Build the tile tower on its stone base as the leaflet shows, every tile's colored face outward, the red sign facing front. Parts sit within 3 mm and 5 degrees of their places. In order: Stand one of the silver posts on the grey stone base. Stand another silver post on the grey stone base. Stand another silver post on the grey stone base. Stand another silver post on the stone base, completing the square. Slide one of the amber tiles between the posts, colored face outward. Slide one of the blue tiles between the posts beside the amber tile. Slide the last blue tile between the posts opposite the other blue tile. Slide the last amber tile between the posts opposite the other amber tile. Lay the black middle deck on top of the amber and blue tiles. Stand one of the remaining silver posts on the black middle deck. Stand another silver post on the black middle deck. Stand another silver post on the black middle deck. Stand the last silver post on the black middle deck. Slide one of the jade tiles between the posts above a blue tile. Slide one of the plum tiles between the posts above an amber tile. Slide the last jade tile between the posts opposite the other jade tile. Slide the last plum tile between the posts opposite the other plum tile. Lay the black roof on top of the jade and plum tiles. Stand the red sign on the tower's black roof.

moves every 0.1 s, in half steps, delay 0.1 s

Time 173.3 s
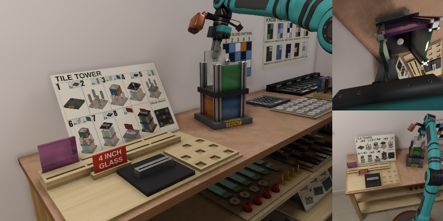C516 R552530538476597491535500406008

R502558499
R502540499
R502528499
hold
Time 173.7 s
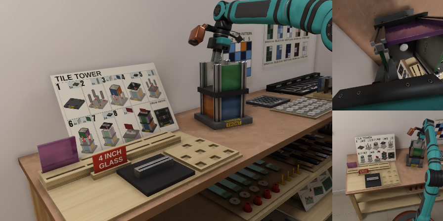C516 R552540538476597491535500406008

hold
hold
R499502498499500498518
hold
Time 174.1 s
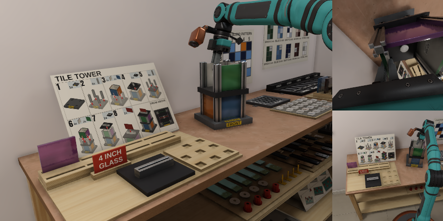C516 R552541538476597491535500406013

hold
hold
hold
R502488499
R502474499
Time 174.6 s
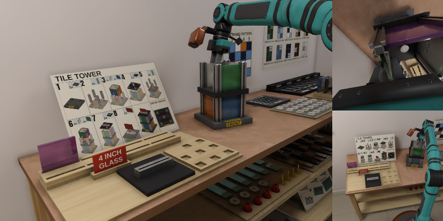C516 R552542538476597491535500406026

R502452499
R499434496
R493430490
R485434481
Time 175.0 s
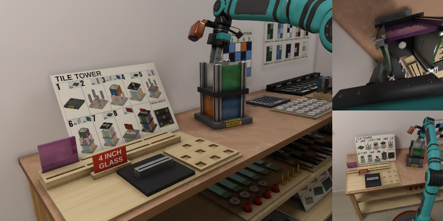C516 R552532538476597491535500406026

R467446465502498499500
R447458446
R423474424501496497500
R406488407501496497500
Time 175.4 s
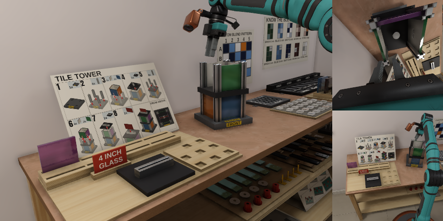C516 R546525532477597492536500407026

R395502397502494496500
R393512394502494496500
R393518394502492496500
R393524394501492494500
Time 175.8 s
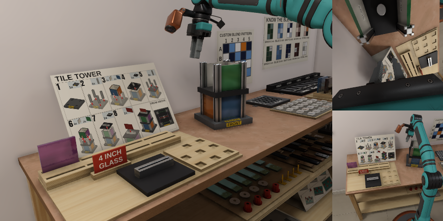C516 R525526512480598492539500408026

R393528394503490493500
R394530396503490493500
R393534398504490495500
R393534398504490495500
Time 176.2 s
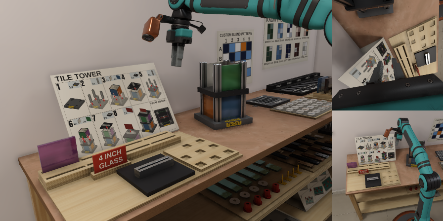C516 R509531496485599493544500410026

R393536398504490495500
R393538398503490493500
R393538401503490493500
R393540401503490493500
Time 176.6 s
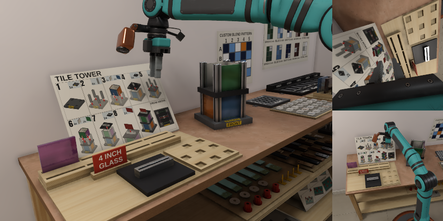C516 R489537479490599495549500413026

R394538400502490496500
R394538400502490496500
R394536400504490495500
R394536400504492495500
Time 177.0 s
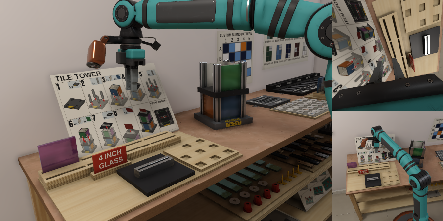C516 R470545461494600496554500416026

R393536398504492495500
R396534399502492496500
R393534398502492496500
R394534400501494497500
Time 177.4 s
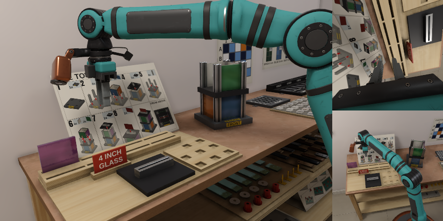C516 R449552441498600499559500419026

R397534401501496497500
R403534406502496499500
R418534418502496499500
R434530434
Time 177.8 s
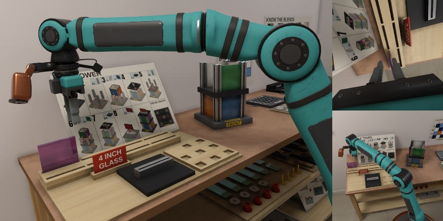C516 R433558427500600500561500421026

R455526455
R474518472
R489512488
hold
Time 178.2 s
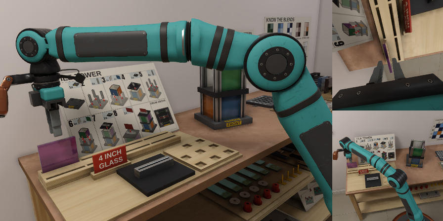C516 R425563419500600500561500421026

hold
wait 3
R504496499
R506494501
hold
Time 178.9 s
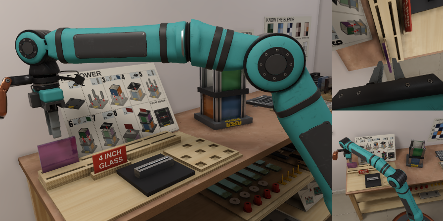C516 R424563419500600500562500421026

hold
hold
R502508499
R502522499
R502544499
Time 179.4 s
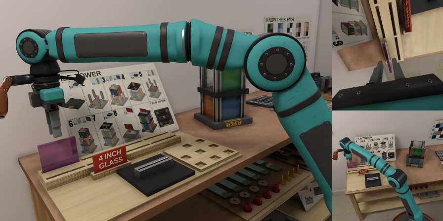C516 R425564419500600500562500421026

R504558499
R504556499
R504542499
R502522499
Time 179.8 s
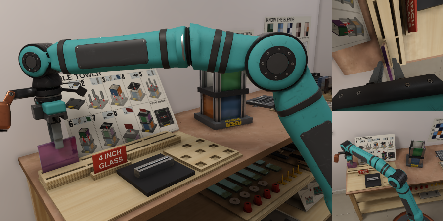C516 R425573419500600500561500421026

hold
hold
hold
R502496499500500500474
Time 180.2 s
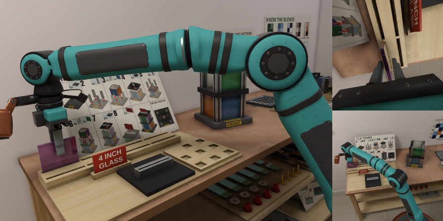C516 R425576419500600500562500421026

hold
hold
hold
R504494499
R504486499
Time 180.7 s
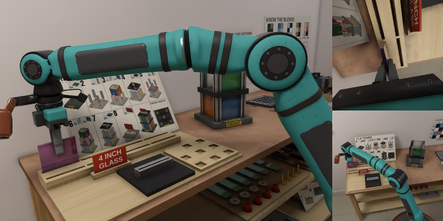C516 R425576419500600500562500421008

R504472499
R503448501
R506428501
R517416510
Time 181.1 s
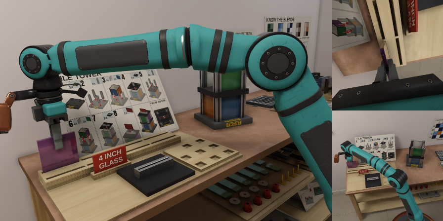C516 R425571419500600500562500421008

R536412524500502500500
R562412545500508500500
R582414565498518501500
R600418577499528503500
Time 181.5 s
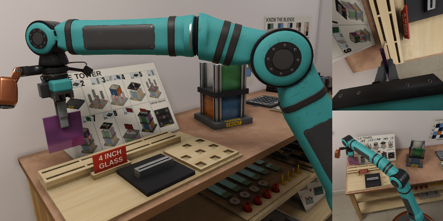C516 R433555426500600500558500419008

R610424585499538503500
R614430587501546502500
R616434590500554500500
R616438590500560500500
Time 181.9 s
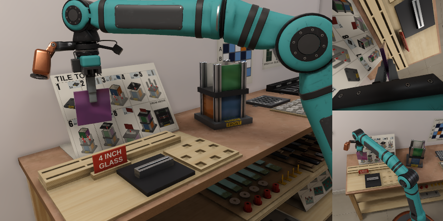C516 R450544439498600499539500408008

R617440592501564502500
R617442592501568502500
R619442594501572502500
R617444595501574502500
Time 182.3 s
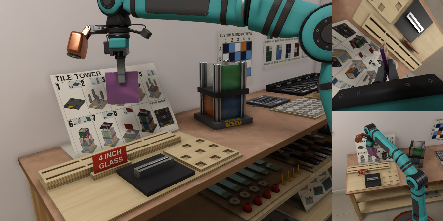C516 R473533457497600499495499400008

R618444597501576502500
R620446595504576502500
R619448598504576502500
R619450598503572501500
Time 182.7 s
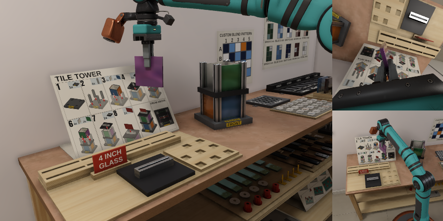C516 R493524474496600502451499413008

R620454600503570501500
R620456600503564501500
R620458600503560501500
R620460600503554501500
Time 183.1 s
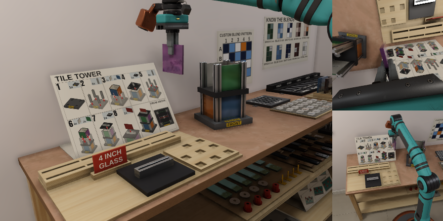C516 R511517490496600504423499436008

R620464603502548499500
R619466601503538498500
R614472597503530498500
R599480583502518499500
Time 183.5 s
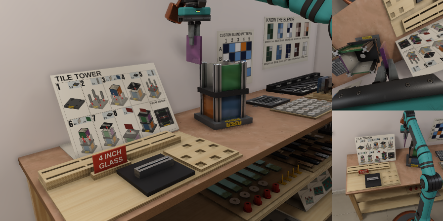C516 R531511507497600505409499460008

R582488568502510499500
R558498547
R535504530
R516504513
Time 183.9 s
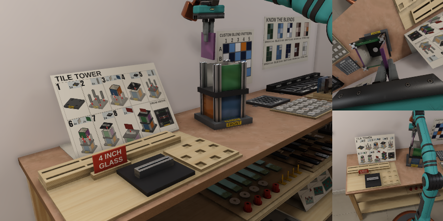C516 R545510519498600506406500466008

R508500504
hold
hold
R502498499
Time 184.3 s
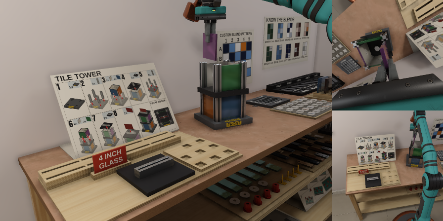C516 R546511520498600506406500466008

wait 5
R501496497
hold
hold
R502504496
R503512493
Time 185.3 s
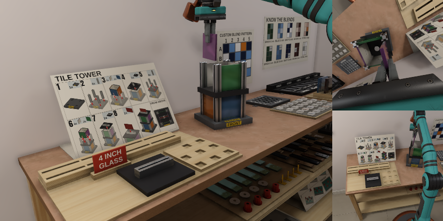C516 R546511520498600506406500466008

R504518492
R503520491
R504520492
R504522492
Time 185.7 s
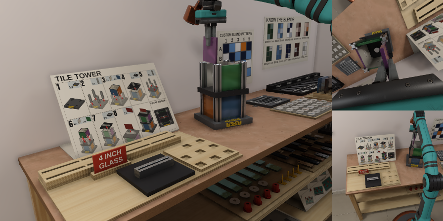C516 R546515519498600506406500466008

R503522498497500499500
R501524502492500498500
R497526507489500498500
R497528509491500497500
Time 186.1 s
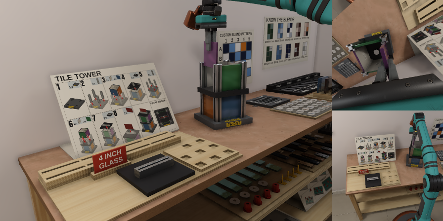C516 R546519519498600504406500466008

R498536504493500497500
R500546500
R501562497
R503572498
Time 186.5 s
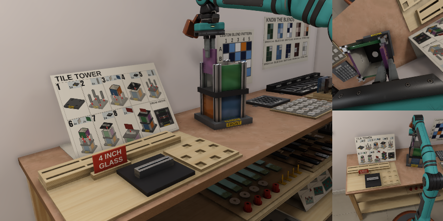C516 R546528520500600500406500466008

R502572499
R502560499
R502542499
R501526497
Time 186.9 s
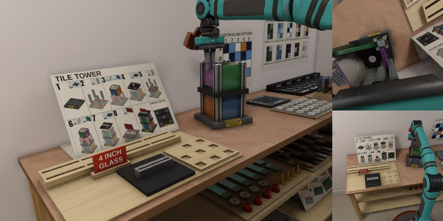C516 R546540520500600500406500466008

R502512499
hold
hold
R502502499500500500532
